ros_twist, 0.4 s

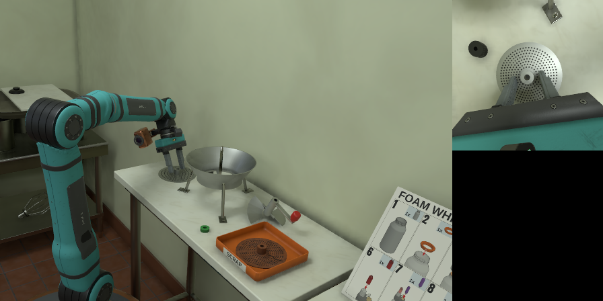R 405 271 24, 19 -34 -92, -87 -50 0, 45. Camera 67 -1234 725, 31 88 -37, 95 -30 7

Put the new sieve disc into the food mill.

twist: {linear: {x: 0.000, y: 0.001, z: -0.003}, angular: {x: -0.01, y: 0.00, z: 0.00}}
gripper: {position: 0.013}
